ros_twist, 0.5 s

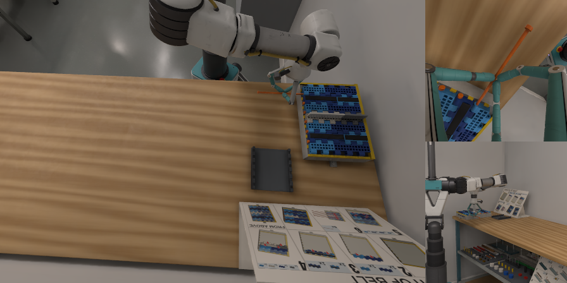R 502 -303 22, 0 0 -100, -51 86 0, 5, tips 0 -10 166, 7 5 166, -7 5 166. Base. Camera 511 -807 682, -19 28 -94, 84 55 0

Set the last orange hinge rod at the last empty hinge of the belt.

twist: {linear: {x: 0.026, y: 0.014, z: 0.000}, angular: {x: 0.00, y: 0.00, z: 0.00}}
gripper: {position: 0.002}
thumb: {thumb_x: 0.000, thumb_y: 0.000, thumb_z: 0.000}
index: {index_x: 0.000, index_y: 0.000, index_z: 0.000}
middle: {middle_x: 0.000, middle_y: 0.000, middle_z: 0.000}
cmd_vel: {linear: {x: 0.000, y: 0.000}, angular: {z: 0.000}}
